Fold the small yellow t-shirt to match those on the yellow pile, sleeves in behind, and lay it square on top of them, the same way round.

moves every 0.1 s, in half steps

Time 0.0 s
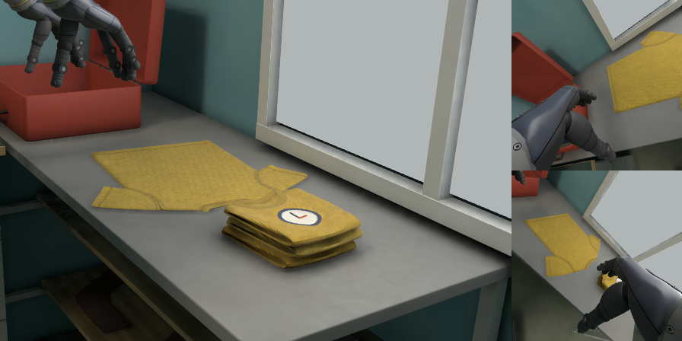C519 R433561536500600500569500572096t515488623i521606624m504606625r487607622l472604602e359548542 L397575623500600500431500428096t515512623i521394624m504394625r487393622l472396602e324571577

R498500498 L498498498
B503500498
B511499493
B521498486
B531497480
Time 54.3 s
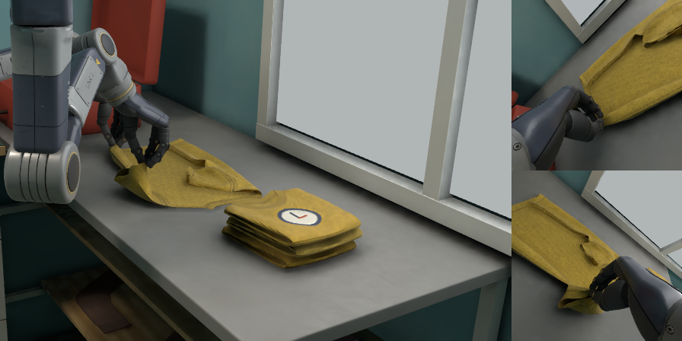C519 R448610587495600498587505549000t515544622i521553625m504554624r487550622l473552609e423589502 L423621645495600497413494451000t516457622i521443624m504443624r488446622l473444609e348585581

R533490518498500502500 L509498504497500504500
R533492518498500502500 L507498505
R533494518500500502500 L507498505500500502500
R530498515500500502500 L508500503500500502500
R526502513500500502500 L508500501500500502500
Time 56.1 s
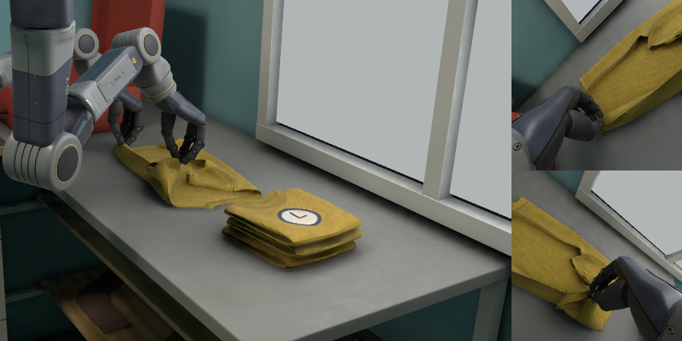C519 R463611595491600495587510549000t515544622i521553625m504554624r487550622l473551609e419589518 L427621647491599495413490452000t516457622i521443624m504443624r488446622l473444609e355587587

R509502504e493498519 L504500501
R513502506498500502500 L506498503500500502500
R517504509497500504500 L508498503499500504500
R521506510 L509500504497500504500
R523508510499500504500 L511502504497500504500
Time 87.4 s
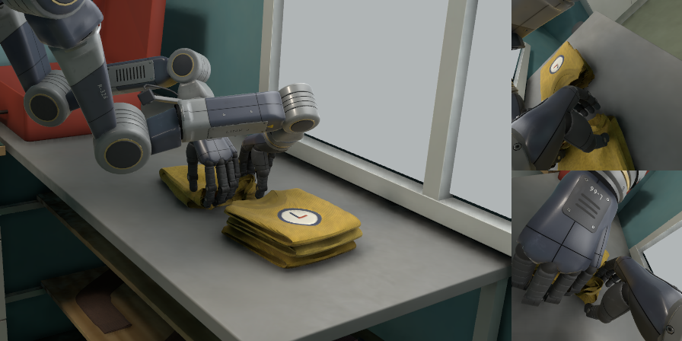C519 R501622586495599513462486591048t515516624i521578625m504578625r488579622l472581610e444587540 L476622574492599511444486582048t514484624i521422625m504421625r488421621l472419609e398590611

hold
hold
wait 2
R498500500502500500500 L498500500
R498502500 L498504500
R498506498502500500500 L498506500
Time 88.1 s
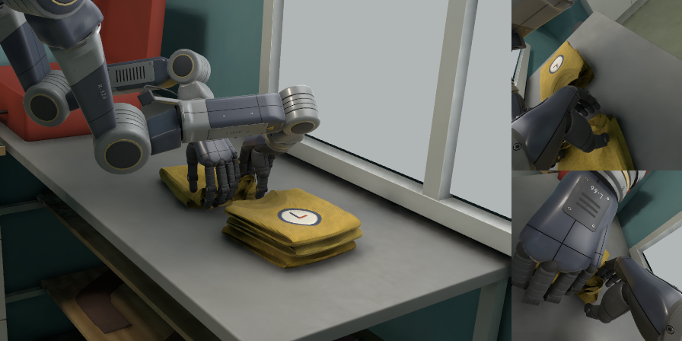C519 R501622586495599514462485591048t515516624i521578625m504578625r488579622l472581610e444587540 L476623574492599511444486582048t514484624i521422625m504421625r488421621l472419609e398590611

R498510498502500502500 L496508499
R500510500502500502500 L496510499
R500510500504500501500 L498510500
R498508500 L498508500
R498506500
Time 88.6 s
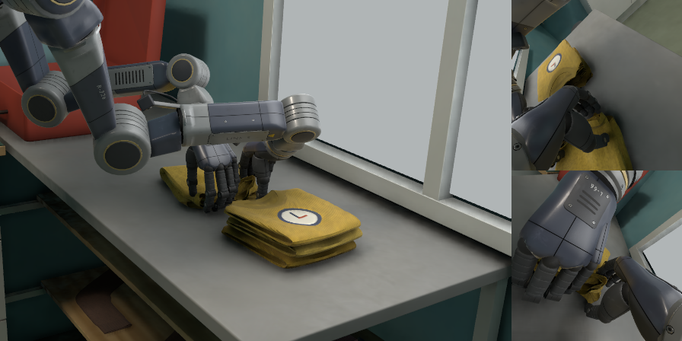C519 R501624586494598516462482591048t515516624i521579625m504579625r488579622l472581610e444587539 L476625574493599511444487582048t515485624i521422625m504421625r488421621l472419609e397590611

Lt501500500
Rt501502500i500497500m500497500r500498500l500497500 L498504500t501498500i500502500m500503500r500503500l501502500
R498506502t501505500m500499500r500495500l500494500 L496504501t501494500m500501500r500506500l501506500
R497506504t501511499i500494500m500497500r500495500 L495504503t501488499i500505500m500502500
R495506505t501518497i500492499m500496499r500496500l500496500 L495504505t501482497i500509499m500503499r500504500l500504500
Rt501520496i500490498m500494499r500497500l500497500 L495504505t501480495i500511498m500505499r500503500l500503500
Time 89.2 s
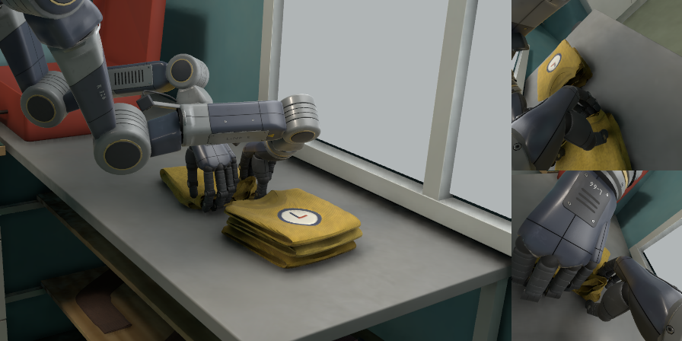C519 R501625587494599516462483591039t515522624i521575625m504577625r488574622l472576610e444587539 L476625574493599511444487582040t515478624i521425625m504423625r488426622l473424609e396590611

R495502503t501515497i500490498m500493499r500496500l500496500 L495504505t501483496i500510498m500507499r500504500l500504500
R495502503t501510498i499491499m500494500r500495500l500495500 L495502503i500507499m500506499r500505500l500505500
R495502503t500506498i499492499m500494499r500495500l500495500 L496502501t501493499i500505500m500506500r500505500l500504500
R495504503t500506499i500493499m500495500r500495500l500495500 L495502503t501494499i500505500m500505500r500505500l500504500
Rt500505499i500493499m500495499r500495500l500495500 L495502503t501493499i500505499m500505500l500504500
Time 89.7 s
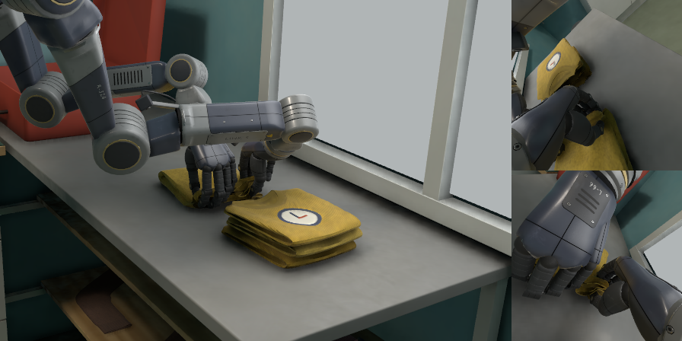C519 R500625588494598517462482591009t516541620i521564624m504567624r488567622l472569610e444587539 L475625575493599511444487582013t516461621i521436624m504432624r488433622l473430609e396591611

R498504502i500494499m500496500r500496500 L493504503t501493498i500506499m500505499r500504500l500504500
R497504504t500504499i500494499m500496500r500496500l500496500 L493504503t501493498i500506499m500505499r500504500l500504500
Rt500504499i500494499m500496500r500497500 L495504503t501492498i500506499l500503500
R498506502i500494499r500497500l501497500 L495504503i500506499m500504500r500503500l500503500
R497506504t500505499i500494499m500496500r500497500 L495504505i499506498
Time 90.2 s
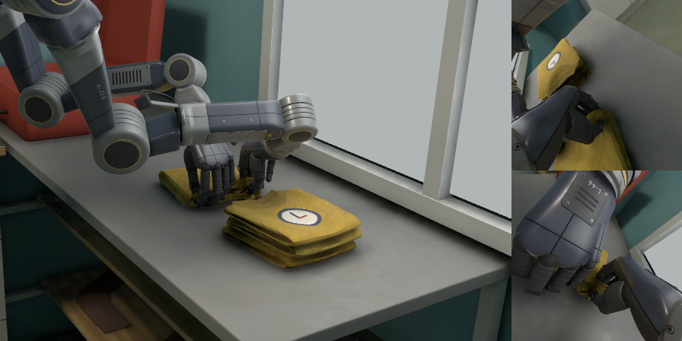C519 R500625589494598517462482591003t517543620i521561624m504563624r488561622l472563610e444587540 L475625576493599511444487582007t516459621i521438624m504436624r488438622l472436609e395591611

R497506504t500506498i500493498m500496499l500498500 L493506505t501492497i499508498m500505499r500503500l500503500
R497508504r500498500l500498500 L493506505t501491497r500503500
Rt500507498i499493498m500496499r500498500l500498500
Li500508498l500501500
Rl500499500 Lt501490497m501504499r500502500l500501500
Rt500508497i500492498r500499500l500498500 Lm501505499
Rm501497499r500499500 Li500509497l500501500
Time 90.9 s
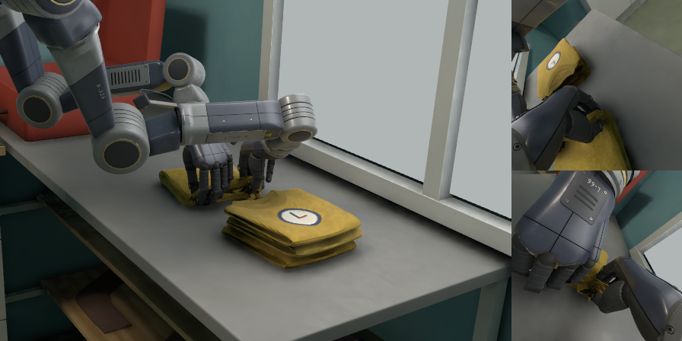C519 R499625590494598517462482591001t517543621i521559624m504560624r488558622l472560610e444587540 L474625577493599511444487582005t515458622i521439625m504437625r487441622l472440609e394591611

Rt500509497 L498508502502500502500t502489496r500502499l500501500
Rm500496499r500499500 Lm500505498
Rm500496499 Ll500501500
Rr500499500l500499500
Ri499491497r500499500
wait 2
Rt500510496
hold
L495506503
R498506502 L495504503
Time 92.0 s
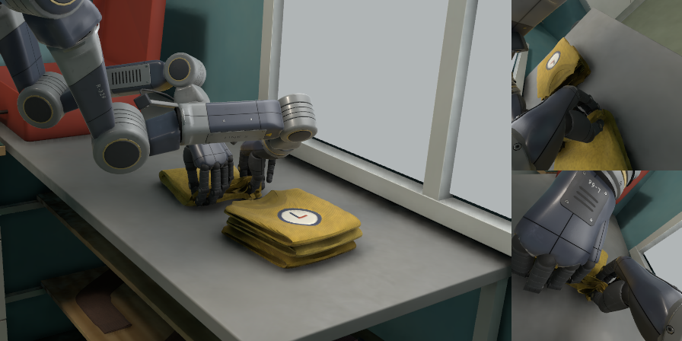C519 R500625590494598517462482591001t517543621i521559625m504560624r488556622l472558610e444587540 L474625577493599512444486582005t516458622i521439625m504438625r487442622l472441609e395591611

R498500502 L496500501
R498496502 L496494501i499510497r500501500
R498488502 L496488501
R496482501m500496498 L496482501
R496478501r500499500 L496478501r500501500l500501500
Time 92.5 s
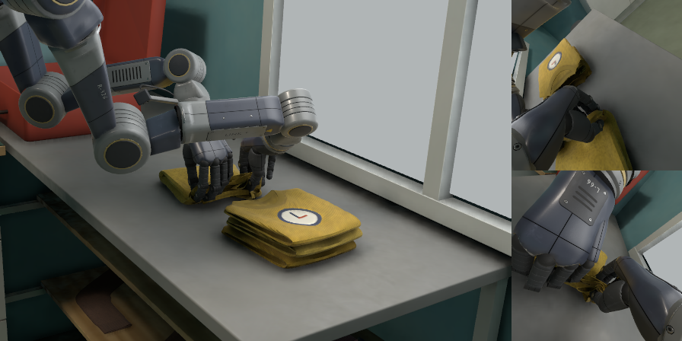C519 R499622590494598516462483591001t517544621i520560625m504559624r488556622l472558610e444587540 L474622577492599512444486582004t516458622i521441625m504439625r487443622l472441609e395591612

R496476501i500490497 L495478503
R497476504 L497478504m500505498
R495478505l500499500 L497480504r500501500
R495480505m500496499 L495482503
R495482503 L495484503t501488495m500504499
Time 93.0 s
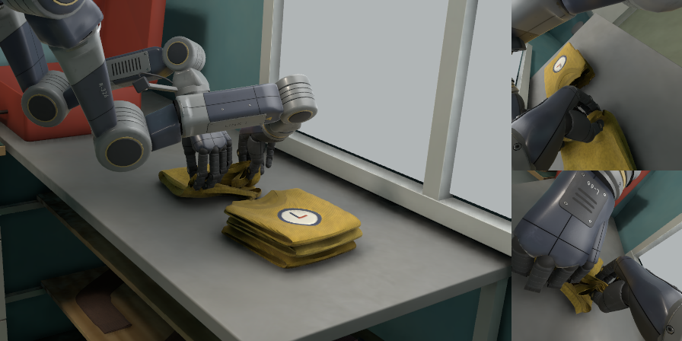C519 R499617591494598516462483591001t517544621i521559625m504559624r488555622l472557610e444586541 L473617578492599512444486582004t516459622i521441625m504439624r487443622l472442609e396590612

R498486502 L497486504
R498490502t500511496m501495499 L497490504
R498494502 Li500509497
Ri499490497r500499500 Lm500505498r500501500
Ri499489497m500495498l500499500
hold
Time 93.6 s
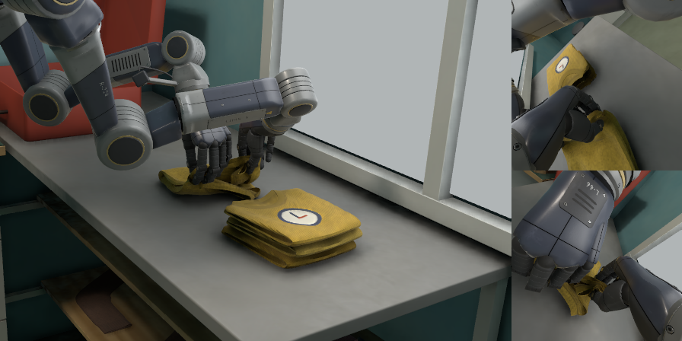C519 R498614592494598516462483591000t517544622i521559625m504558625r488554622l472557610e444586542 L473615579492599512444486582003t515458622i521441625m504439625r487444622l472442609e397590613

Rt500512495r500499500
Ri500489496m500495498r500499500l500499500
hold
R498504498 L498502498
R498508498t500513495 L498506498l500501500
R501512496i500489496e499498504 L501510496
R503516494 L501512496
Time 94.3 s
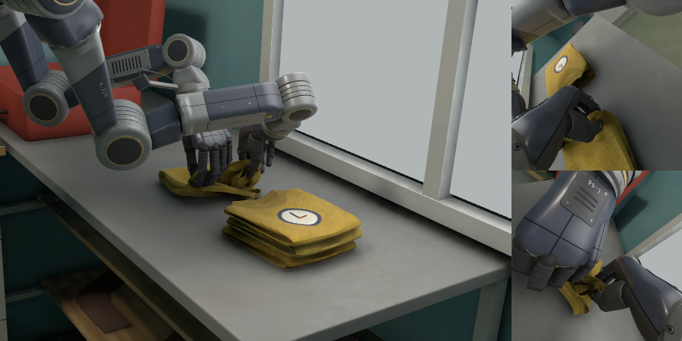C519 R499617591494598516462483591000t517543622i521559626m503558625r488553622l472555610e444586542 L473617578492599512444486582003t515458622i521441625m504439625r487444622l472443609e397590612

R501518496i499488496m501494498r500499500l500499500 L501512496
R501518496 L499514496
R501514496 L499514496
R501512496t500514494 L498510498
R500510498 L500506498
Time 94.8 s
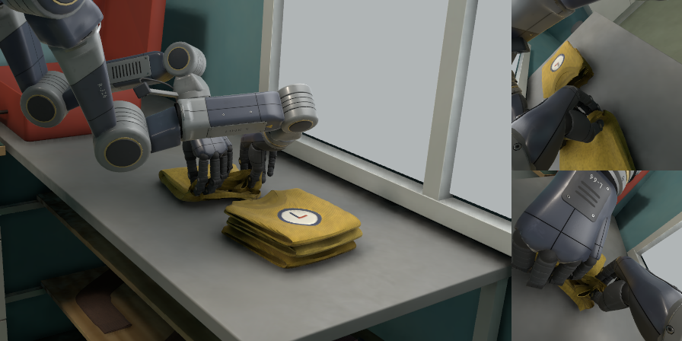C519 R499621590494598516462483591000t517543622i520559626m504557625r488552622l472554609e444586541 L474620578492599512444486582003t515458622i521441625m504439625r487444622l472443609e396590612

Rt500512495i500489496m500496498
Rt499503499i500494498m500499499r500504500l500504500
R498500500t498493501i500500499m500503499r500508500l500507500 L498500500
Rt498490502i500502500m500504500r500509500l500508500
Rt498489502i500503500m500504500l500506500
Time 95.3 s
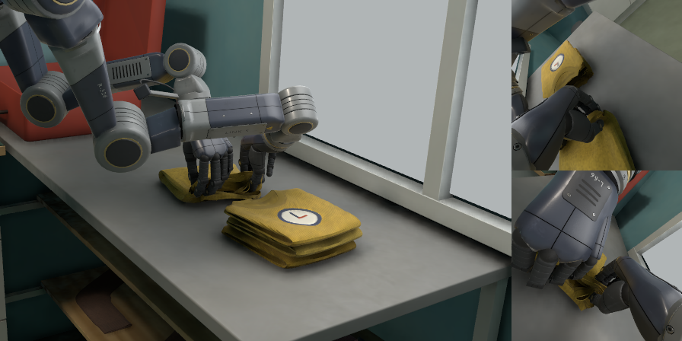C519 R500622590494598516462483591006t516538623i521558625m504559625r488559622l472560609e444586541 L474621577492599512444486582003t515458622i521441625m504439625r487444622l472443609e396590612

Rt499493501
R498498498t500495500i500504500m500503500r500504500l500505500
R498498498502500500500
R500498498t500495500i500506500m500505500r500506500l501506500
R501498496502500500500r500504500
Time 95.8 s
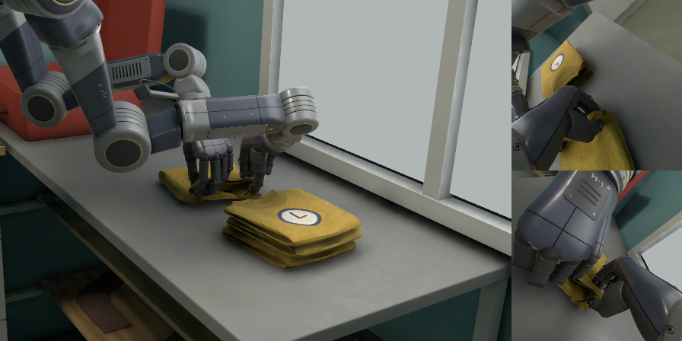C519 R500622590493598517462482591021t515528624i521565625m504565625r488566622l472568610e444586541 L474621577492599512444486582003t515458622i521441625m504439625r487444622l472443609e396590612

R501496494504500501500t500494500i500506500m500506500r500506500l500505500
R501496492504500501500t500496500
R503498492504500503500t500494500i500506500m500506500r500506500l500506500
R503498494504500503500i500504500
R501496494504500501500t500496500i500504500m500504500r500504500l500505500
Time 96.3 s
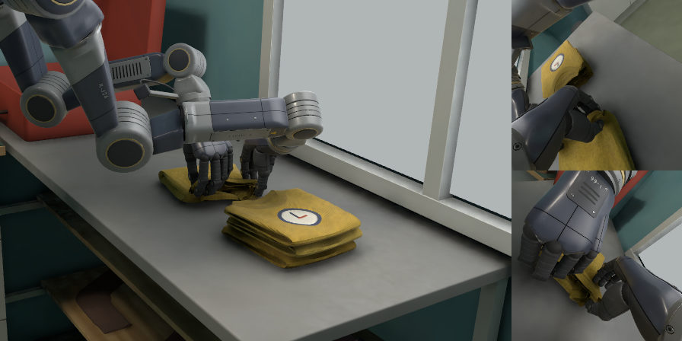C519 R501621588492597521463478590036t515521624i521573625m504572625r488573622l473575610e445586540 L474621577492599512444486582003t515458622i521441625m504439625r487444622l472443609e396590612

R501496494504500501500
R501498496
R500498498502500500500
R500500498
R498502498
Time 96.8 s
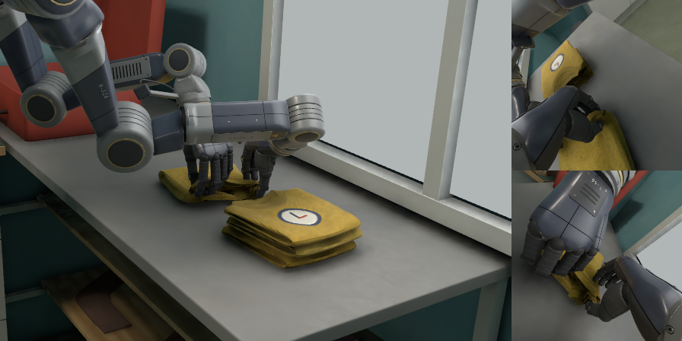C519 R501621587491597523463476590039t514520624i521574625m504574625r488575622l472577610e446586540 L474621577492599512444486582003t515458622i521441625m504439625r487444622l472443609e396590612

R498506500
R498510502
R498512500
R498512500
R498510500
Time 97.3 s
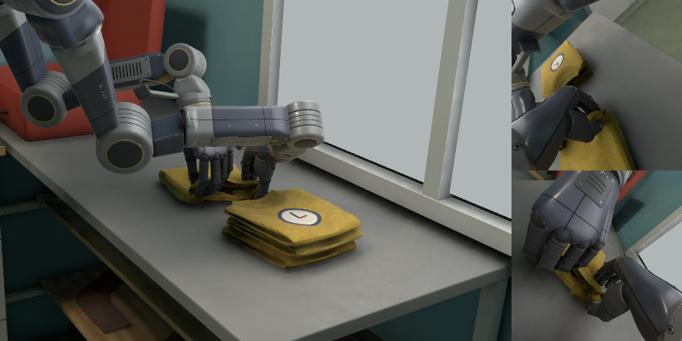C519 R501624588491597523463476590039t514520624i521574625m504574625r488575622l472577610e445586539 L474621577492599512444486582003t515458622i521441625m504439625r487444622l472443609e396590612

R498506500
R496506499
hold
Rt501498501
R498506502
hold
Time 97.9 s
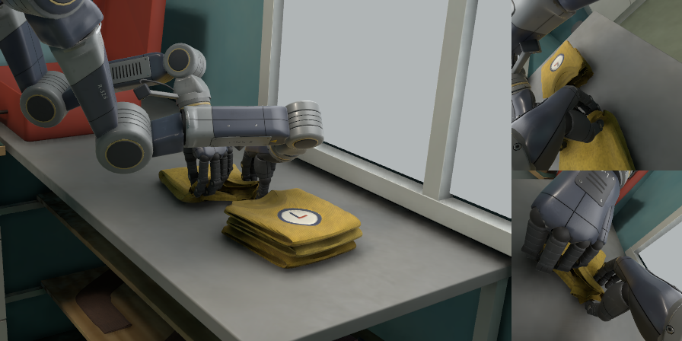C519 R502624588492597522463476590039t515520624i521574625m504574625r488575622l472577610e446586539 L474621577492599512444486582003t515458622i521441625m504439625r487444622l472443609e396590612

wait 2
R496506501t500503500i500498500m500499500r500494500l500494500
R495506503t501510498i500495499m500498499
R493506505504500503500t501517496i500491498m500496499
R493506505506500503500t501520495i500489498m500494499r500497500l500497500 L498498500
R495502503508500501500r500497500l500497500
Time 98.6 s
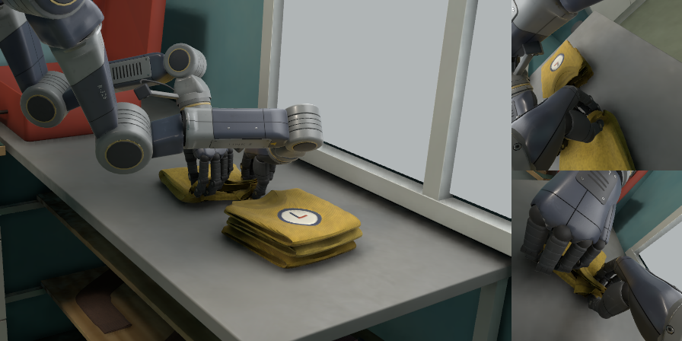C519 R501625588490597523463475590023t516531622i521568624m504571624r488569622l472571610e445587539 L474621577492599512444486582003t515458622i521441625m504439625r487444622l472443609e396590612

R496500501508500501500t501509498i500493499m500495500r500497500l500496500
R496500499509500504500t501506499i500494499m500496500r500496500l500496500
R498500502511500506500t501506499i500494499m500495500r500496500l501496500
R497500504511500504500i500494498m500496499r500496500l501496500
R495500503509500504500t501507498i500493498m500496499r500496500l500496500
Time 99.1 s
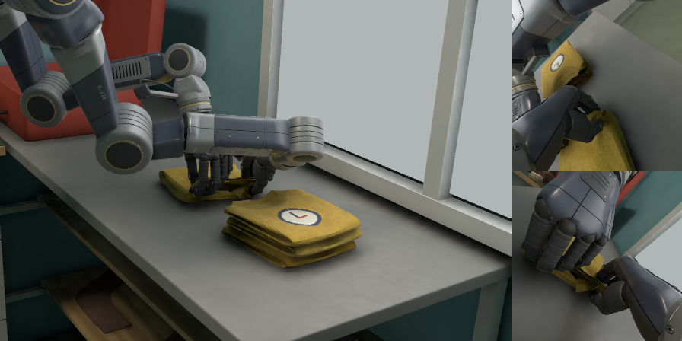C519 R500625590487594533464465586007t516541621i521562624m504564624r488563622l473565610e446587539 L474620577492599512444486582003t515458622i521441625m504439625r487444622l472443609e396590612

R496502501511500504500i499493498m500496499r500497500
R498502502511500504500i499493499
R498502502509500504500t500507498r500498500l500499500
R497500504509500504500t501508497i500492498m500497499l500498500
R495502503508500503500i500491497r500498500
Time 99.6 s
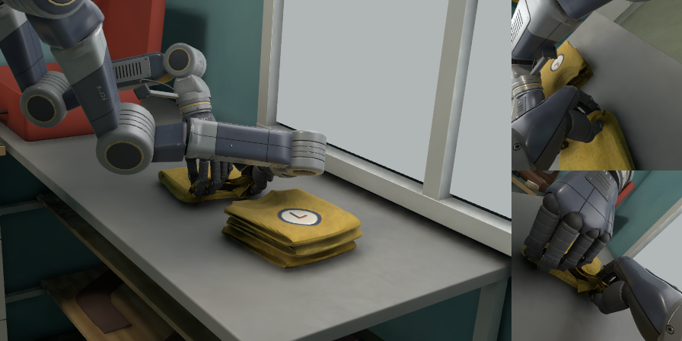C519 R500625590483589542466455583005t516542621i521562625m504562624r488560622l472562610e447586539 L474620577492599512444486582003t515458622i521441625m504439625r487444622l472443609e396590612

R498502502504500501500t501509497m500496500l500498500
R498500500502500500500
Rr500499500
Ri499490497r500498500l501499500
Rt501510496m501496498
Rl500499500
Ri500489497
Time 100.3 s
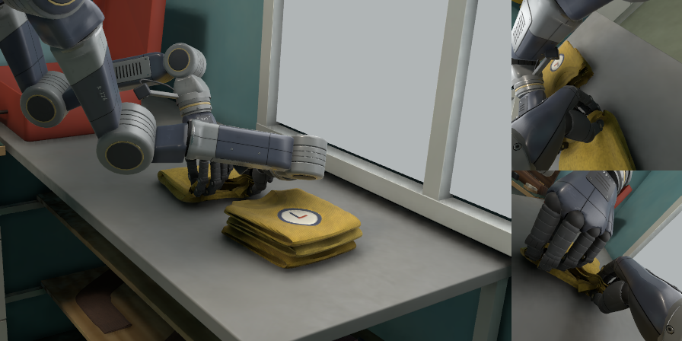C519 R500625591482588544466453582004t516542621i521561625m504560624r488556622l472559610e447586539 L474621577492599512444486582003t515458622i521441625m504439625r487444622l472443609e396590612

hold
hold
Rl500499500
Rm500496499
hold
hold
Rt501511496r500499500
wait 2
R498498500i499489497 L498498500
R496494501498500500500m500495498 L498496500
R496490501496500497500l501499500 L498492502
R496486501494500497500t501512495i500488496r500499500 L495490503498500498500
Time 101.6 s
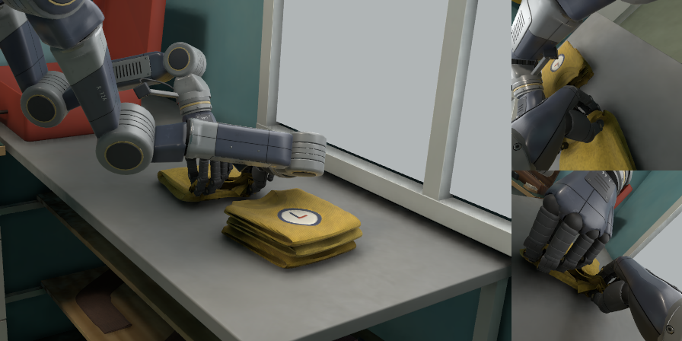C519 R500624591483589543466454582003t516542622i520561626m504559625r488556622l472558610e446587539 L474620577492599512444486582003t515458622i521441625m504439625r487444622l472443609e396590612

R495480503492500497500 L495488503
R495476503492500497500 L493486503
R495474503492500497500 L495484503498500500500
R493474505491500496500 L495484503
R493474507491500496500 L495484505
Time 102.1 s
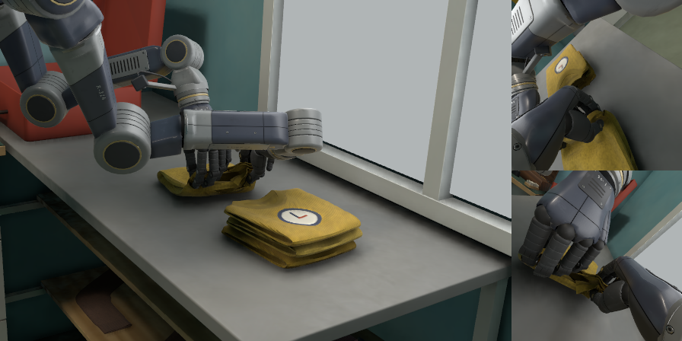C519 R499618591486592536465462585003t516542622i521560626m504559625r488555622l473557610e445587540 L473616578493599510444488582003t515458622i521441625m504439625r487444622l472443609e395590612

R493474507491500496500e498494514 L495486505
R495476507491500496500 L495486503498500498500
R494478509492500497500 L495486503
R492480509494500497500 L495488503
R495484505494500497500 L497490504
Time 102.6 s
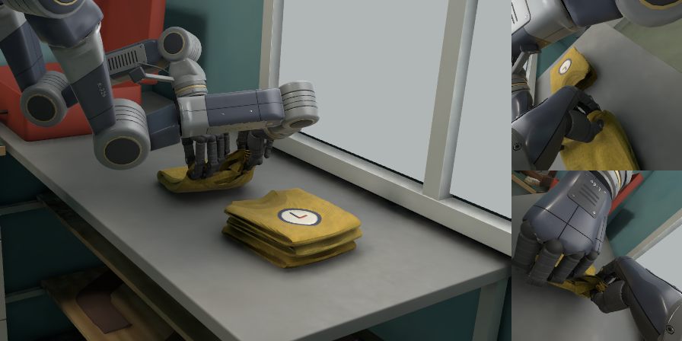C519 R498613593489595528464470588003t516542622i521560625m504559625r488555622l473557610e444586542 L472613580494599509444489582003t515458622i521441625m504439625r487444622l472443609e395590613

R495488503l500499500 L497492504498500500500
R495492503498500500500
R498496502498500500500 L498498500
hold
hold
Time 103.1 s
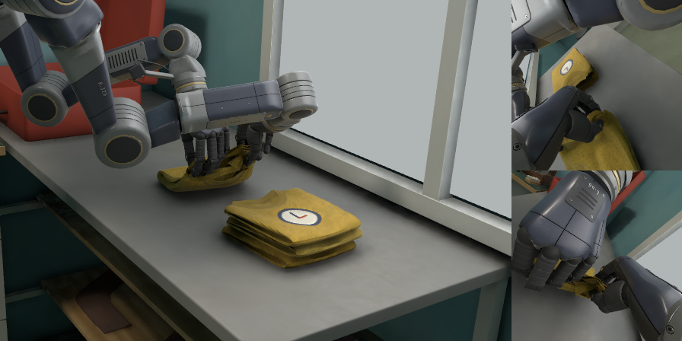C519 R497611594490596526464472589003t516542622i521560625m504559625r488555622l473556610e444585543 L472612580494599509444490582003t515458622i521441625m504439625r487444622l472443609e395590613

hold
R498496500 L498496500
R498488500e502488502 L498488500e503488505
R498476500e502474502 L498476500e503474505
R498464500e502462502 L498466500e502464502
R496456499e502458502 L498456500e504458501
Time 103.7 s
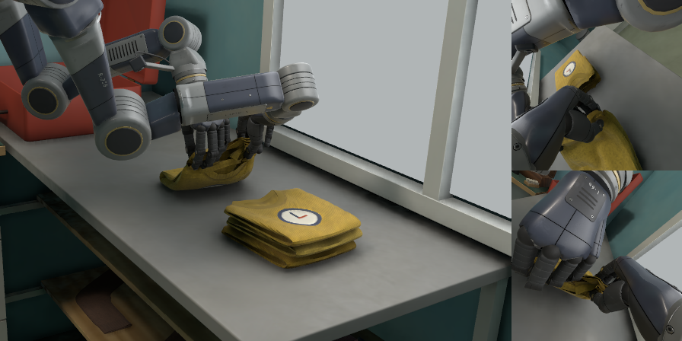C519 R497606594490596526464472589003t516542622i521560625m504559625r488555622l473556610e444581543 L472607580494599509444490582003t515458622i521441625m504439625r487444622l472443609e396586613

R496446499e504456503 L498448500e506456501
R498448500e506456501 L498448500e506456501
R500456500e504456501 L498456500e504458501
R498460498e504458501 L498458498e502458500
R498458498e502458500 L498458498e502458500
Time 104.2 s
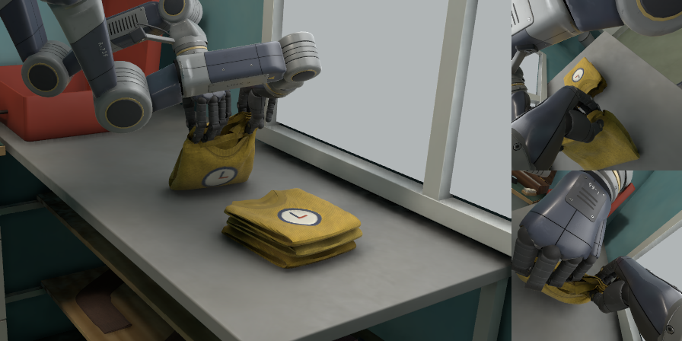C519 R497593594490596526464472589003t516542622i521560625m504559625r488555622l473556610e444569543 L472594580494599509444490582003t515458622i521441625m504439625r487444622l472443609e396574614

R498456500e504458501 L498458500e502458500
R498458500e502458502 L498460500e502458500
R498460500e502458502 L498460500e502458502
R498458500e502458500 L498460500e502458502
R498458500e502458500 L498458500e502458500
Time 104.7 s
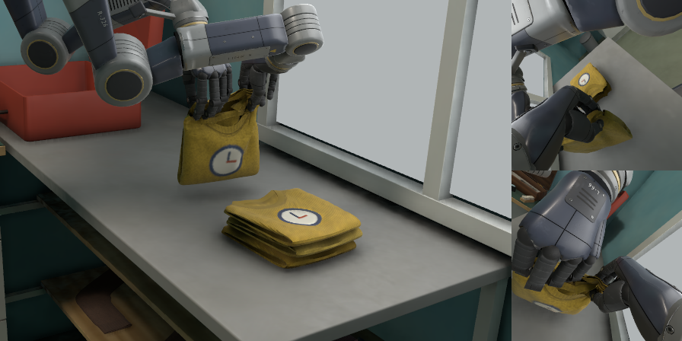C519 R497582594490596526464472589003t516542622i521560625m504559625r488555622l473556610e444558543 L472583580494599509444490582003t515458622i521441625m504439625r487444622l472443609e396563614

R498460500e502458500 L498460500e500458500
R496458499e502458500 L498458500e502458500
R496458499e502458500 L498458500e502458500
R498458500e504458503 L498458500e502458500
R498460500e504458503 L496460499e500460500
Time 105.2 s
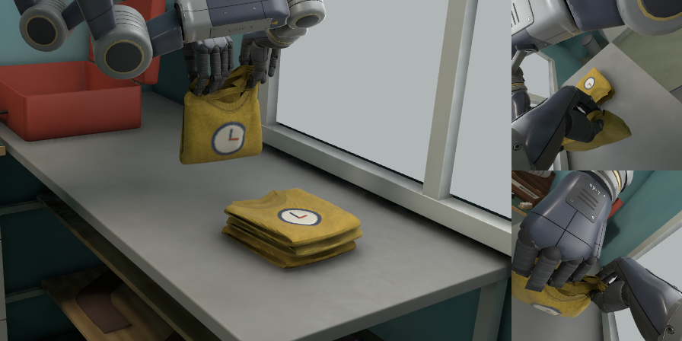C519 R497571594490596526464472589003t516542622i521560625m504559625r488555622l473556610e444547543 L472572580494599509444490582003t515458622i521441625m504439625r487444622l472443609e396551614

R498466500e502460500 L496468499e498460500
R498478500e500466498 L498478500e496468499
R498490498 L498490500
hold
hold
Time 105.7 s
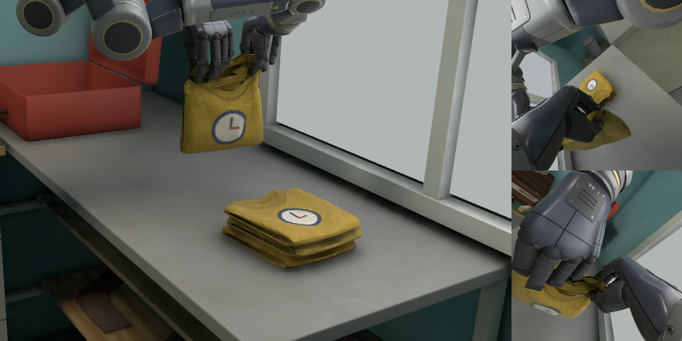C519 R497566594490596526464472589003t516542622i521560625m504559625r488555622l473556610e443541543 L472567580494599509444490582003t515458622i521441625m504439625r487444622l472443609e395545613

hold
hold
hold
hold
hold
